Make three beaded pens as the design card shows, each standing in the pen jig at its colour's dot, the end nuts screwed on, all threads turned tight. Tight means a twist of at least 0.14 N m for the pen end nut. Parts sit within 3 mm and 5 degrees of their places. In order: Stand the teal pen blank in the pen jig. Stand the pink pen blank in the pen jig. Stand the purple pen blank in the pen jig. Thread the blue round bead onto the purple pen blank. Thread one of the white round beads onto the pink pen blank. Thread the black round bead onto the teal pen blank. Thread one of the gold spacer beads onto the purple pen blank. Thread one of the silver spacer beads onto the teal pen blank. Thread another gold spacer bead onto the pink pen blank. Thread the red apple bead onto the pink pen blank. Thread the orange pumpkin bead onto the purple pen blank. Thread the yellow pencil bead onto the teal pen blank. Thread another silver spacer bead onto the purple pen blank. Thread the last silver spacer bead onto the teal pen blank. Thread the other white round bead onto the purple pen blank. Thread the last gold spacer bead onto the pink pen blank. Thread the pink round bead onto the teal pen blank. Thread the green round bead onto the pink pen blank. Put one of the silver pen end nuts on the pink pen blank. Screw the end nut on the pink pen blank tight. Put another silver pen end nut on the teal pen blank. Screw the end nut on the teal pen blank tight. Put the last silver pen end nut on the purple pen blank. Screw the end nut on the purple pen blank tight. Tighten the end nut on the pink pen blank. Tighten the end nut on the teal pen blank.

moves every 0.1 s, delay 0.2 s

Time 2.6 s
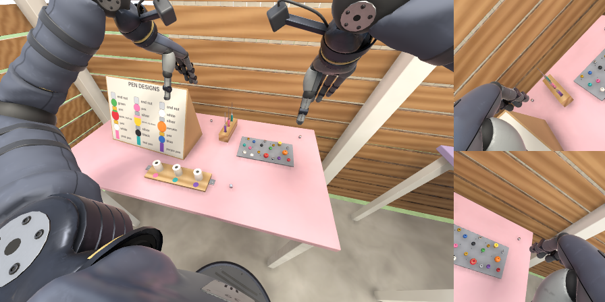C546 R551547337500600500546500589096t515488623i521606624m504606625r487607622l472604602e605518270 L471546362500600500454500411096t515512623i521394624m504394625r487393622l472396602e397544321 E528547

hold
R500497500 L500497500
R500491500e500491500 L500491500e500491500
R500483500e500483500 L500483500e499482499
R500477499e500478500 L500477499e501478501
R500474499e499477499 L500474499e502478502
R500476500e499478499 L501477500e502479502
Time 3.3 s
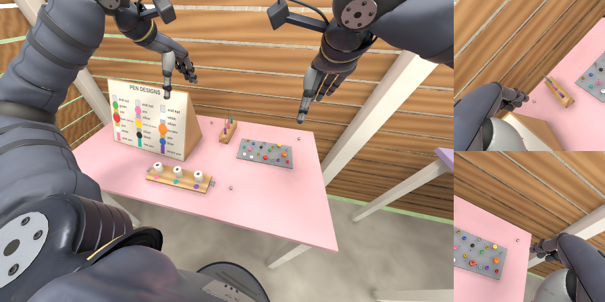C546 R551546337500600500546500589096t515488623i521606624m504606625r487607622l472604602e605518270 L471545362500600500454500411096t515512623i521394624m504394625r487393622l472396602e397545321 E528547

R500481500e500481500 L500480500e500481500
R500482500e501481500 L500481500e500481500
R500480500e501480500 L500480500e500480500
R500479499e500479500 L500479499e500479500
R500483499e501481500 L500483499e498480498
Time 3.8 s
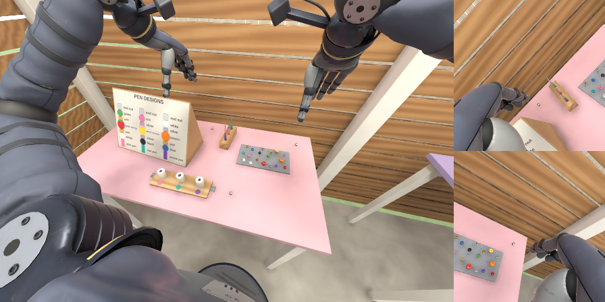C546 R551545337500600500546500589096t515488623i521606624m504606625r487607622l472604602e604517270 L471544362500600500454500411096t515512623i521394624m504394625r487393622l472396602e397543322 E528547

R501490500e502487500 L500491500e497486497
R501497500
hold
hold
R500499500
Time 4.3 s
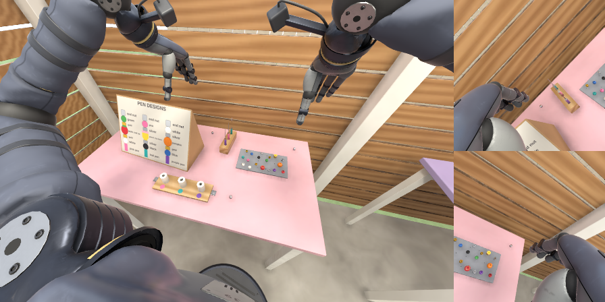C546 R551547337500600500546500589096t515488623i521606624m504606625r487607622l472604602e605517270 L471546362500600500454500411096t515512623i521394624m504394625r487393622l472396602e397544321 E528547

hold
hold
R498501500500500502500
R495503499499499505500
R492506498498499508500e504502498
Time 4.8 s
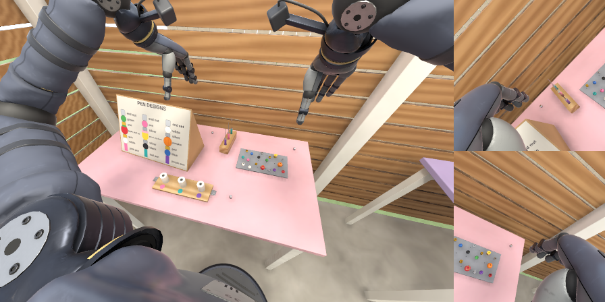C546 R551547337499600500546500589096t515488623i521606624m504606625r487607622l472604602e605517270 L471546362500600500454500411096t515512623i521394624m504394625r487393622l472396602e397544321 E528547

R488507496498499512500e506501496
R484507494498499515500e508503495
R481508492496499519500e509506495
R478507491495499522500e510507494
R475505489494500526500e512508493
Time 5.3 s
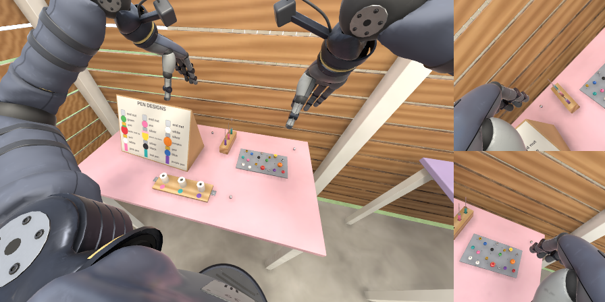C546 R544550335479598496543513589096t515488623i521606624m504606625r487607622l472604602e607519269 L471546362500600500454500411096t515512623i521394624m504394625r487393622l472396602e397544321 E528547

R472501487493502529500e513509492
R471496485491503533500e514511491
R470489484489505536500e515511489
R472482484487507539500e515511488
R476475486485509541500e516513487
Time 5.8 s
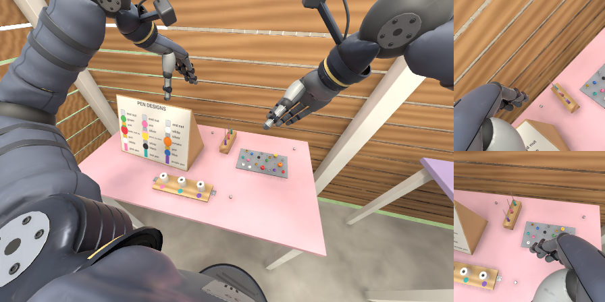C546 R526549327428567485528548583096t515488623i521606624m504606625r487607622l472604602e615525264 L471546362500600500454500411096t515512623i521394624m504394625r487393622l472396602e397544321 E528547

R482467489482512543500e516514486
R490461494479514545500e516515485
R500457500476516547500e516516484
R512455508474517548500e516515482
R525457515471519549500e516515480
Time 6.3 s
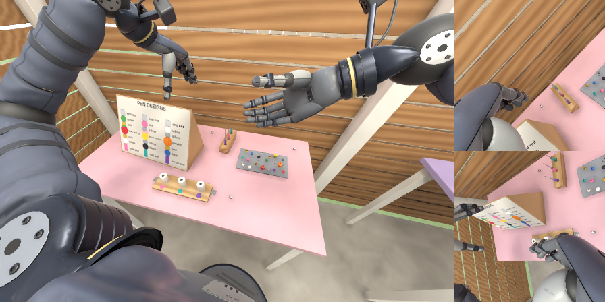C546 R517528323401490497490582556096t515488623i521606624m504606625r487607622l472604602e623531256 L471546362500600500454500411096t515512623i521394624m504394625r487393622l472396602e397544321 E528547

R538464522469521549500e515517480
R550471527467522550500e514516479
R559475529467522550500
R564477528468522551500
R568481524470521551500
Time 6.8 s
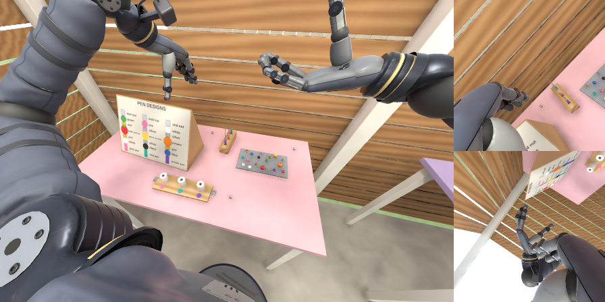C546 R540507337451431554432569525096t515488623i521606624m504606625r487607622l472604602e631538245 L471546362500600500454500411096t515512623i521394624m504394625r487393622l472396602e397544321 E528547

R569491519471520551500
R568503513472520550500
R565515506472519549500e505509488
R559526499473519548500e505507487
R552534493474519546500e505506487
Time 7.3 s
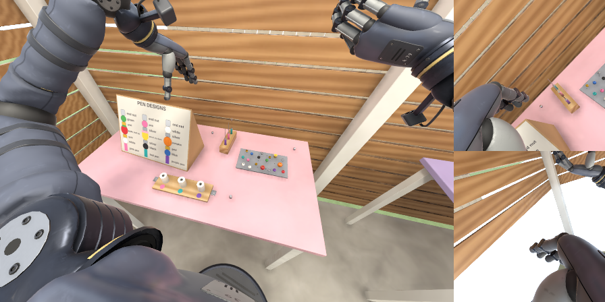C546 R576505348528460587406510534096t515488623i521606624m504606625r487607622l472604602e634541239 L471546362500600500454500411096t515512623i521394624m504394625r487393622l472396602e397544321 E528547

R545538486475519543500
R538541480476519542500
R531541474477520541500
R525539469478520540500
R519535467479519538500
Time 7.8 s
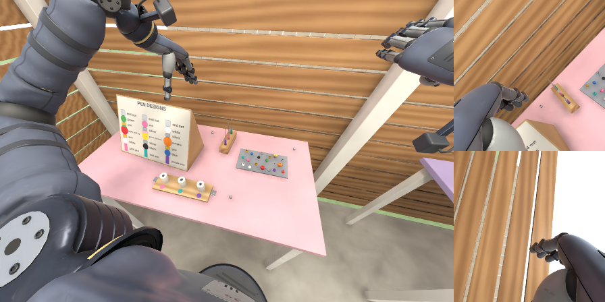C546 R602528340558539572437465570096t515488623i521606624m504606625r487607622l472604602e636544232 L471546362500600500454500411096t515512623i521394624m504394625r487393622l472396602e397544321 E528547

R513530465481519535500
R508525465482518532500e502504490
R504521466483517527500e502506492
R502518468484515523500
R500514471486513519500 L500499500
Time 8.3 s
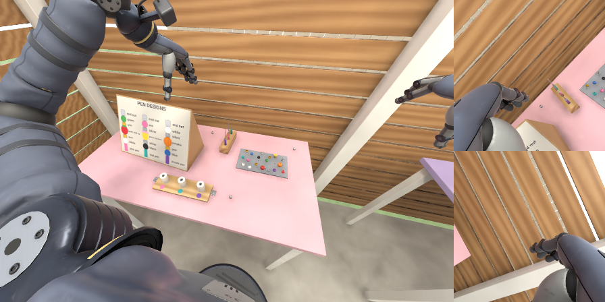C546 R609548319528592528494473596096t515488623i521606624m504606625r487607622l472604602e638546223 L471546362500600500454500411096t515512623i521394624m504394625r487393622l472396602e397544321 E528547

R499510474488512516500
R498507477490510513500
R498505481492507510500
R498504486493505507500e500502500
R499503492495504504500
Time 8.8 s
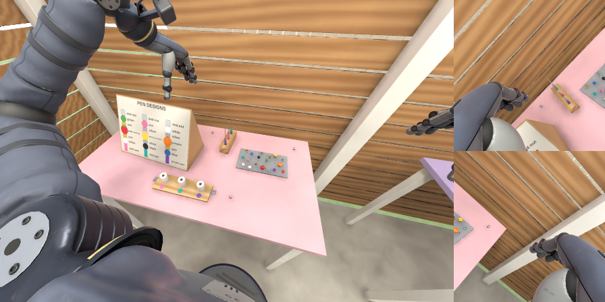C546 R607554304504600504518495598096t515488623i521606624m504606625r487607622l472604602e638546219 L471546362500600500454500411096t515512623i521394624m504394625r487393622l472396602e397544321 E528547

R500501497498502502500
hold
R500500499
hold
hold
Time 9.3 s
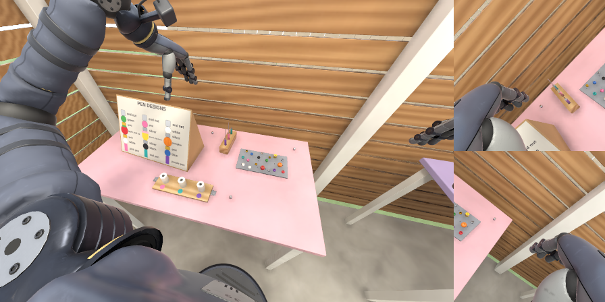C546 R607555302500600500522500598096t515488623i521606624m504606625r487607622l472604602e638547219 L471546362500600500454500411096t515512623i521394624m504394625r487393622l472396602e397544321 E528547

B500500502
B501500508
B503500518
B505500529
R499500502 L498501501 B507500539
